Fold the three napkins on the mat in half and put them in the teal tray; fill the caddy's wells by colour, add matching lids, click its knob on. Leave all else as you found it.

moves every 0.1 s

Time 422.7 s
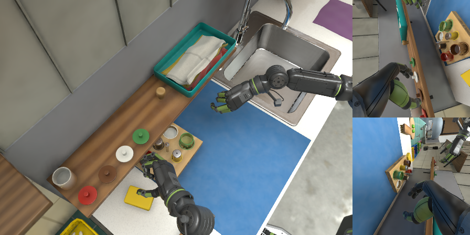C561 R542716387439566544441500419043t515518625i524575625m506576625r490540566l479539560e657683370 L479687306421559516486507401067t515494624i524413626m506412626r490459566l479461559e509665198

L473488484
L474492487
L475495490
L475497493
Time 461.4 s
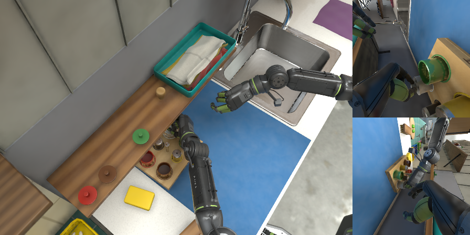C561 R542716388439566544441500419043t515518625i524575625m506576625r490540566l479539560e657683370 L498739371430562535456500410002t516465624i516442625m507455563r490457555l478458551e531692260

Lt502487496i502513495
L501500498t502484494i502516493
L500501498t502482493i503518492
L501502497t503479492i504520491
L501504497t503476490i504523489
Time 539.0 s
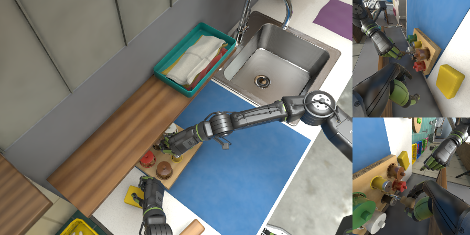C561 R494724351439559552442511419022t515528624i523565625m506565625r490543556l478541551e610679356 L472727309432562540449500414029t515484624i515422626m506456574r490460566l478461560e508675198

hold
R502501500
R502502500
R502503499
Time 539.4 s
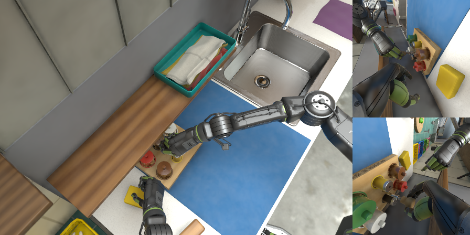C561 R494725351439558554442513420022t515528624i523565625m506565625r490543556l478541551e610679356 L472727309432561540449500414029t515484624i515422626m506456574r490460566l478461560e508674198

R502502499
R502502500
hold
R502501499
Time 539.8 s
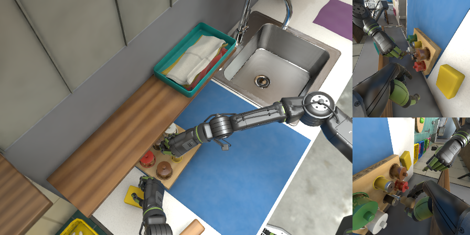C561 R494726351439558554442513420022t515528624i523565625m506565625r490543556l478541551e610680356 L472727309432562540449500414029t515484624i515422626m506456574r490460566l478461560e508674198

hold
hold
hold
R502500499
hold
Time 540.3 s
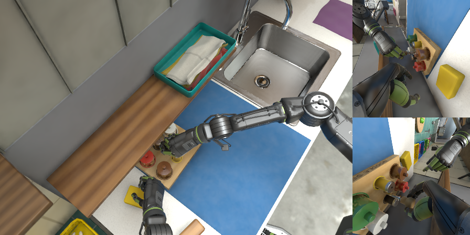C561 R494726351439558554442513420022t515528624i523565625m506565625r490543556l478541551e610680356 L472727309432562540449500414029t515484624i515422626m506456574r490460566l478461560e508674198

R502501499
R502502500t504540481i497478492m499481491
R502502500
R502501499
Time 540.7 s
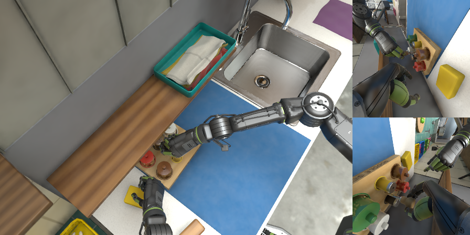C561 R494728351439558554442513420022t515528624i523566625m506565625r490543556l478541551e610681356 L472727309432562540449500414029t515484624i515422626m506456574r490460566l478461560e508674198

hold
hold
hold
R502500500
R502501500
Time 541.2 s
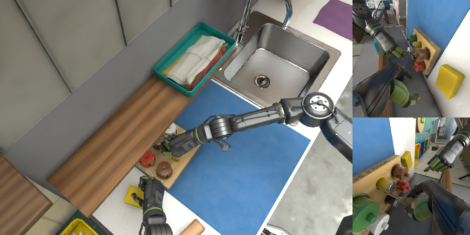C561 R494728351439558554442513420022t515528624i523565625m506565625r490543556l478541551e610681356 L472727309432562540449500414029t515484624i515422626m506456574r490460566l478461560e508674198

R502503499
R502504499
R502505500
R502506500500501499500
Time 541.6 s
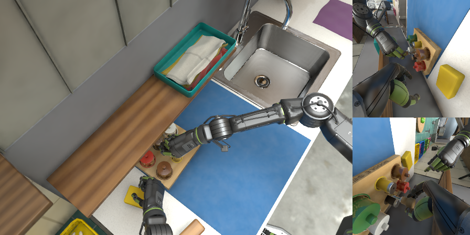C561 R494728351439558554442513420022t513528624i523565625m506565625r490543556l478541551e609681356 L472726308432561540449500414029t515484624i515422626m506456574r490460566l478461560e508674198

R503507500
R503508500500500499500
R503509500
R503509500
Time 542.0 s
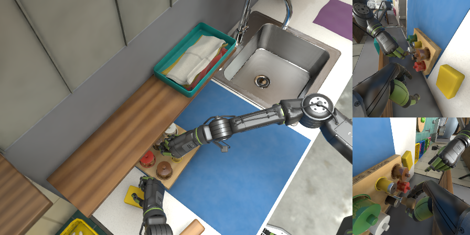C561 R494729351439558554441513420021t512528624i523564625m506565625r490543556l478541551e609682356 L472726308432561540449500414029t515484624i515422626m506456574r490460566l478461560e508675198

R503509500t509541481i498480492m500480490
hold
hold
hold
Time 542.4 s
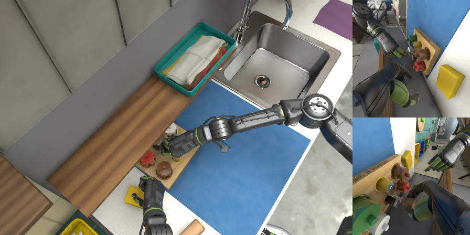C561 R494729351439557554441512420021t513528624i524563625m508565625r490543556l478541551e609682356 L472727308432561540449500414029t515484624i515422626m506456574r490460566l478461560e508675198

R504509500
R504507500
R504506500
R504505500
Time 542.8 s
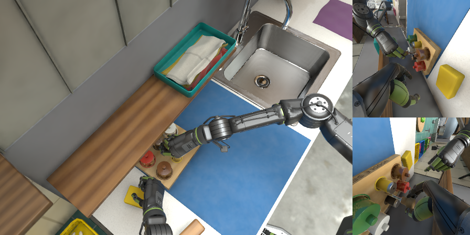C561 R494728351439558554441512420021t513528624i524563625m508565625r490543556l478541551e609682356 L472727309432562540449500414029t515484624i515422626m506456574r490460566l478461560e508675198

R504503500t509541481i496481493
R504502500
R504501500
R504500500
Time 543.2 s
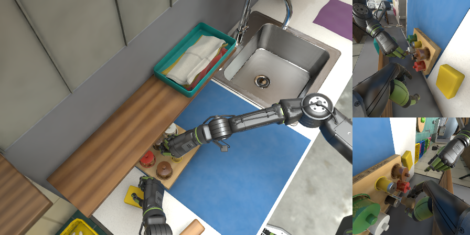C561 R494728351439558554442513420022t514528624i524564625m508565625r490543556l478541551e609681356 L472727309432562540449500414029t515484624i515422626m506456574r490460566l478461560e508675198

Rt510541480i497480492
hold
R504500499
hold
Rt509539483i497482493m497482492
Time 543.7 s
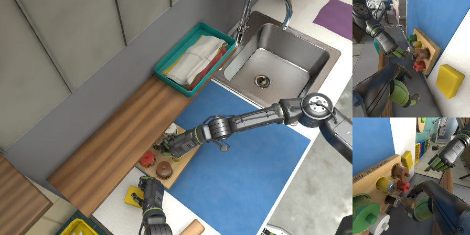C561 R494728351439558554442513420022t514528624i524564625m508565625r490543556l478541551e609681356 L472727309432562540449500414029t515484624i515422626m506456574r490460566l478461560e508674198

Rt508531488i498485495m498485494r500501499l500501499
Rt507523493i498490497m499489496
Rt507518495i498492498m500492497
Rt507515496i498494498m500493497
Rt506513497i499495498m500494498
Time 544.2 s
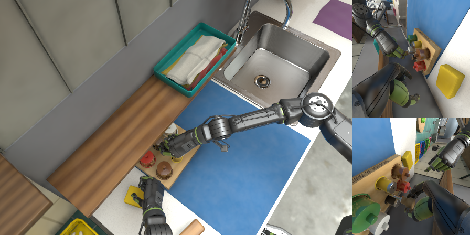C561 R494728351439558554442513420023t514527625i524565625m506565625r490543555l478542550e609681356 L472727309432562540449500414029t515484624i515422626m506456574r490460566l478461560e508674198

Rt505511498i499496499m500495499
Rt504510498l500499501
Rt503509498i499497499m500496498r500499501
Rt503508498r500499502l501499502
Ri500497499m500496498
Rt502507499m500496499r500499502l501499502
hold
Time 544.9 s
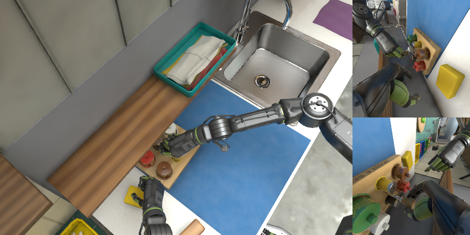C561 R494728351439558554442513420025t515527625i524566625m506567626r490542559l479540553e609681356 L472727309432562540449500414029t515484624i515422626m506456574r490460566l478461560e508674198

R503499499r500499502
R503498499l500500501
Ri499498500
R503497499
hold
R503496499t502506498
Ri500497499l501500501
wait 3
Rt500503500i499498500m500498499
Rt499500500i499500500m500499500
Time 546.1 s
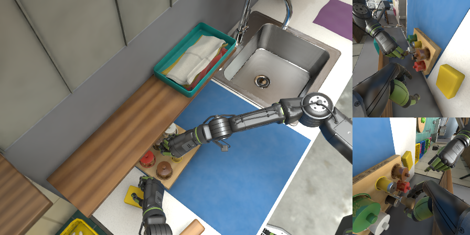C561 R494728351440559554442514420026t516526625i524567626m506567626r490541560l479540555e609681356 L472727309432562540449500414029t515484624i515422626m506456574r490460566l478461560e508674198

Rt500498500i500502500m500502500
Rt500496500i500504500m500504500
Rt500490499i500510499m500511499r500500502l500500501
Rt500491500i500510500r500499503l500500502
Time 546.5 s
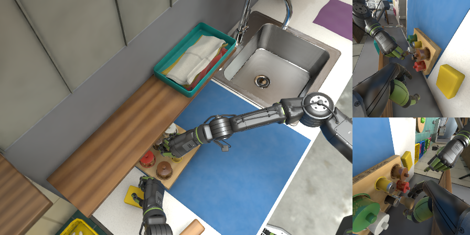C561 R494727351440559554441513420040t516519624i524574625m506575626r490541561l479540555e610681356 L472726308432561540449500414029t515484624i515422626m506456574r490460566l478461560e508674198

R501499500t500495500i500506500m500505500r500498503
Ri500501500r500499503l500500502
Rm500499500
Rr500500502l500500502
Rr500500502
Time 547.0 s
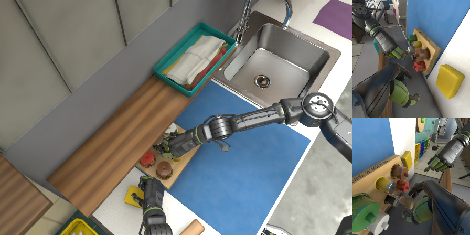C561 R494728351440559554441513420046t516516625i524577625m506577626r490540565l479540558e609681356 L472727309432562540449500414029t515484624i515422626m506456574r490460566l478461560e508674198

Rl500499501
Rl500499501
R503499499t499499500i500501500m500501500 L503498499t500503500i500498500
R505498498 L504497498
R507497496t500498500i500502500m500502500 L505496497t500504500i500496500
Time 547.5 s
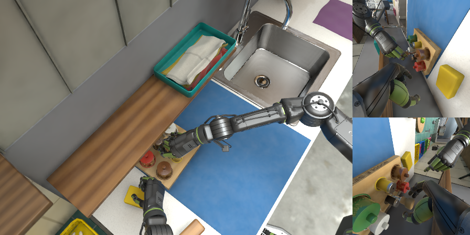C561 R495727351440559554441513420047t515516625i524578625m506578626r490540566l478539559e610681356 L473726308432562540449500414033t515486624i515421626m506456574r490460566l478461560e508674197

R508497493 L506495496
R510497492t500497500i500503500m500503500 L507494496t500504500i500496500
R512496491 L507494495
R513495491t500496500i500504500m500504500 L507494494t500505500i499496500
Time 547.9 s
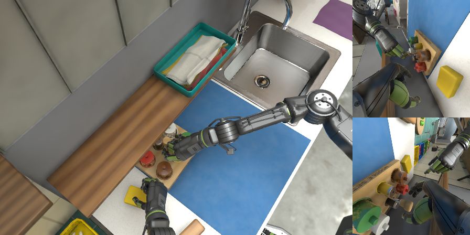C561 R498726348440559554441513420052t515513625i524581625m506581626r490540566l478539559e613680358 L474724306432561540449500414038t515490624i515417626m506456574r490460566l478461560e508674195

R514495490 L507494494t500503500
R515495490t500496500i500504500m500504500 L508493494t500504500i500495500
R515495490e507496504 L508493494
R515494493t500495500i500504500m500504500 L509493494t500504500i500496500
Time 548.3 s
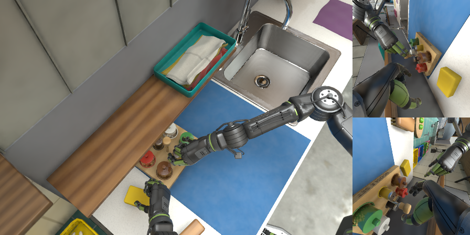C561 R504725343439558554441513420061t515509625i524585625m506585626r490540566l478539559e617679361 L477722303432561540449500414045t515494624i515412626m506456574r490460566l478461560e509674191

R515493495 L509493493
R518492498499501500500t500495500i500505500m500505500 L508492493t500505500i500496500
R521491502498501501500 L508492493
R524490505498502501500t500495500i500505500m500505500 L509492493t500505500i500496500
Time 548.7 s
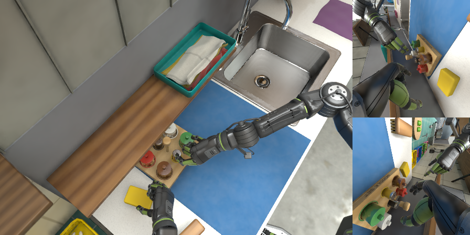C561 R513721343440559554440511421072t515504625i524591625m506590626r490540566l478539559e623678364 L480719300432561540449500414053t515499624i515407626m506456574r490460566l478461560e510673187

R526490508498502501500 L509493493t500503500
R527490510497502501500t500495500i500504500m500505500 L508493493t500504500i500496500
R528490511497502501500i500503500 L508493493
R528490511497502501500t500495500i500505500m500505500 L508493494t500504500i500496500
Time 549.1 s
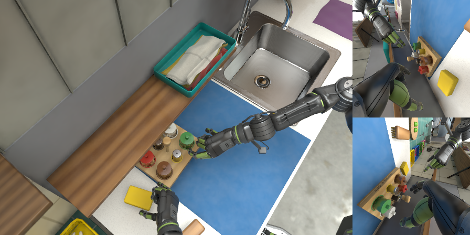C561 R523717347440560553438508422082t515498625i524595625m506595626r490540566l478539559e635677368 L483716297432561541449500414059t515504624i515403626m506456574r490460566l478461560e511672184

R527490512497503501500 L507493494
R526490513497503501500t500495500i500505500m500505500 L507493494t500504500i500497499
R524490512497502501500i500503500 L507494494
R521491511497502501500t500496499i500504500m500505500 L506494495t500503499i500496499
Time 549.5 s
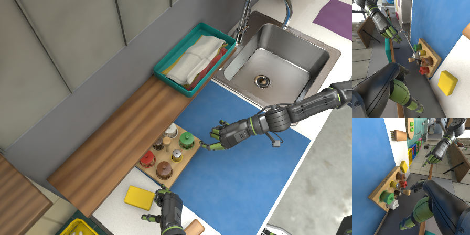C561 R534713352441561553435503424093t515493624i524601625m506601626r490540566l478539559e648676370 L486714295432561541449500414065t515508624i515402626m506456574r490460566l478461560e512672181

R518493509 L505495495
R514495507499501501500t500496499i500504499m500504500 L505496496t500504499i500493498
R510496505499501501500 L504496496
R506498502 L503496497
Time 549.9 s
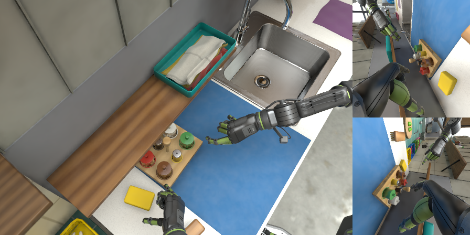C561 R541711356441562552433500425096t515488623i524606624m506606626r490540566l478539559e656676370 L488712293432561540449500414072t515513623i515395624m506456574r490460566l478461560e512672179

R502498500
Re499497500 L501499499
hold
hold
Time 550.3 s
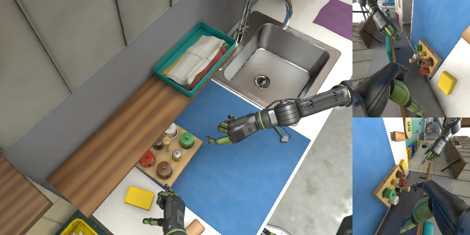C561 R541711356441562552434500425096t515488623i524606624m506606626r490540566l478539559e656675370 L488712293432562540449500414073t515513623i515394624m506456574r490460566l478461560e512671179

hold
hold
hold
R500500499 L500499499
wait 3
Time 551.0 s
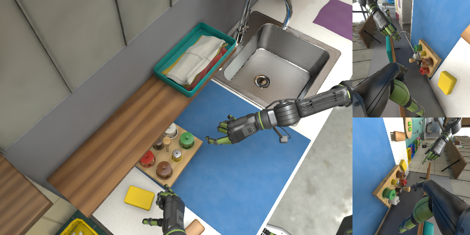C561 R540711356441562552434500425096t515488623i524606624m506606626r490540566l478539559e656675370 L487712293432562540449500414073t515513623i515394624m506456574r490460566l478461560e512671178

hold
hold
hold
hold
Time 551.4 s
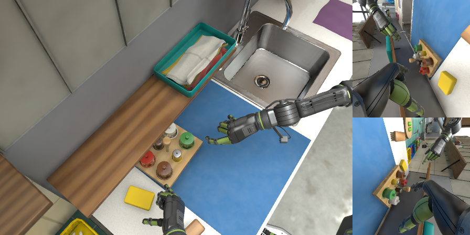C561 R540711356441562552434500425096t515488623i524606624m506606626r490540566l478539559e656675370 L487712293432561540449500414073t515513623i515394624m506456574r490460566l478461560e512671178

hold
hold
hold
hold
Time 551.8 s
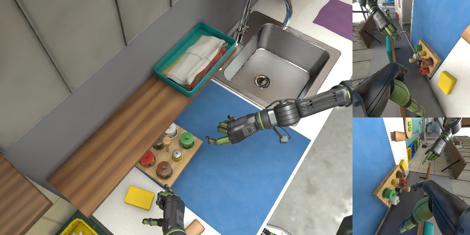C561 R540711356441562552434500425096t515488623i524606624m506606626r490540566l478539559e656675370 L487712293432561540449500414073t515513623i515394624m506456574r490460566l478461560e512671178

done
